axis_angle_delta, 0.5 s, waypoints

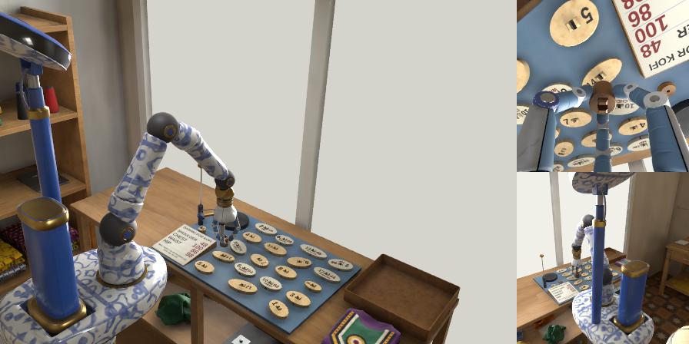R 459 -76 947, 1 -1 -100, 85 52 0, 29, tips 0 -23 146, 20 11 146, -19 11 146. Base. Camera -672 -1130 1960, 70 57 -43, 64 -77 4

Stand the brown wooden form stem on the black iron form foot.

position: 12.1 8.9 1.0; rotation: 0.02 -0.01 -1.00 40.5; gripper: 1.5; thumb: 0.0 0.5 -0.2; index: -0.6 -0.4 -0.2; middle: 0.4 -0.2 -0.2
base: 0.0 0.0 0.0
